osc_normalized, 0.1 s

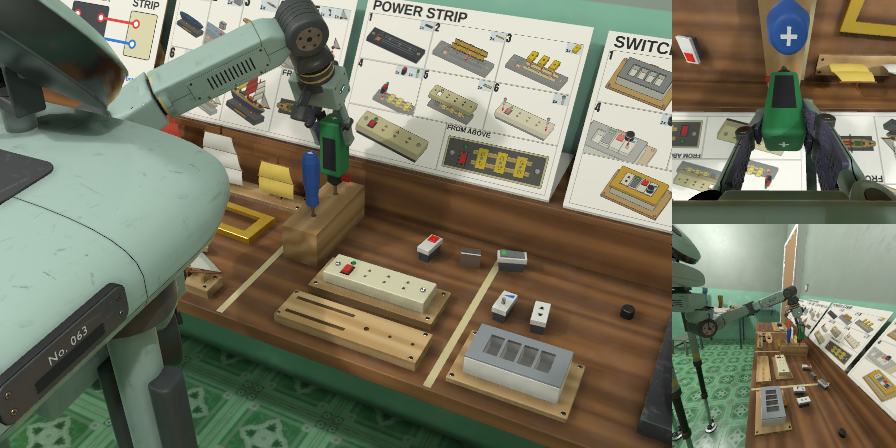R 818 11 197, 41 -2 -91, 4 100 0, 41. Base. Camera -268 -514 795, 75 36 -55, 43 -90 -1

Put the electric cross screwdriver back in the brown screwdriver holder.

[0.001, 0.000, -0.003, 0.000, 0.005, 0.000, 0.47, 0.000, 0.000, 0.000]
